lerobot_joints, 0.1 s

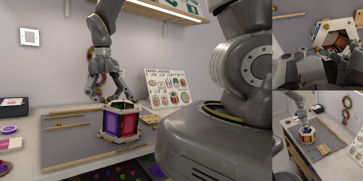R joints -28 19 -30 122 -9 52 103, 481 -19 166, -6 -10 -99, -52 -85 12, 9, tips 0 -18 158, 30 103 172, 0 14 159, -30 107 171. Torso joints 767. Base. Camera 38 386 351, 58 -78 -21, -78 -61 10
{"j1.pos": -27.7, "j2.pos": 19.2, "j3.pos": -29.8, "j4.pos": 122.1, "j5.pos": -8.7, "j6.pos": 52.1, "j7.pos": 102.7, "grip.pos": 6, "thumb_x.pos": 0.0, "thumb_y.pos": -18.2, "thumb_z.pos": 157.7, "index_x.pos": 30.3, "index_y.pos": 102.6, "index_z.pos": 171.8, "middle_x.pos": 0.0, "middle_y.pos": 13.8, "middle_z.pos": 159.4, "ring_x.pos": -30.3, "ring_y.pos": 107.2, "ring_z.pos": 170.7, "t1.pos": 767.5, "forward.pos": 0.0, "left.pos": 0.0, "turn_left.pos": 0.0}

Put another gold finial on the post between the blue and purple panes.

{"j1.pos": -27.5, "j2.pos": 19.7, "j3.pos": -29.6, "j4.pos": 122.2, "j5.pos": -8.1, "j6.pos": 51.4, "j7.pos": 102.7, "grip.pos": 0, "thumb_x.pos": 0.0, "thumb_y.pos": -15.2, "thumb_z.pos": 156.2, "index_x.pos": 30.3, "index_y.pos": 102.6, "index_z.pos": 171.8, "middle_x.pos": 0.0, "middle_y.pos": 9.1, "middle_z.pos": 157.5, "ring_x.pos": -30.3, "ring_y.pos": 113.7, "ring_z.pos": 166.1, "t1.pos": 767.5, "forward.pos": 0.0, "left.pos": 0.0, "turn_left.pos": 0.0}
